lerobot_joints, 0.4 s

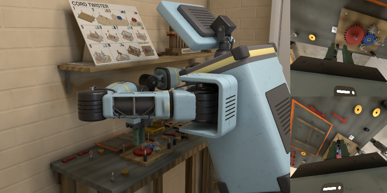R joints 115 20 -94 93 -89 87 -61, 494 -50 114, 0 -1 -100, -71 -70 0, 14. L joints 112 40 -94 123 87 -87 83, 396 141 98, 0 0 -100, 0 -100 0, 25. Torso joints 437. Base. Camera -363 1039 540, 61 -76 -21, -78 -63 -1
{"right_j1.pos": 115.1, "right_j2.pos": 19.5, "right_j3.pos": -94.1, "right_j4.pos": 93.2, "right_j5.pos": -88.6, "right_j6.pos": 86.8, "right_j7.pos": -61.2, "right_grip.pos": 12, "left_j1.pos": 112.4, "left_j2.pos": 39.6, "left_j3.pos": -93.9, "left_j4.pos": 122.7, "left_j5.pos": 87.2, "left_j6.pos": -86.7, "left_j7.pos": 83.3, "left_grip.pos": 23, "t1.pos": 437.0, "forward.pos": 0.0, "left.pos": 0.0, "turn_left.pos": 0.0}

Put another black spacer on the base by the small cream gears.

{"right_j1.pos": 112.6, "right_j2.pos": 17.8, "right_j3.pos": -95.4, "right_j4.pos": 93.2, "right_j5.pos": -90.9, "right_j6.pos": 84.7, "right_j7.pos": -59.3, "right_grip.pos": 0, "left_j1.pos": 112.4, "left_j2.pos": 39.7, "left_j3.pos": -93.9, "left_j4.pos": 122.7, "left_j5.pos": 87.1, "left_j6.pos": -86.7, "left_j7.pos": 83.2, "left_grip.pos": 23, "t1.pos": 437.0, "forward.pos": -0.1, "left.pos": 0.1, "turn_left.pos": 0.0}
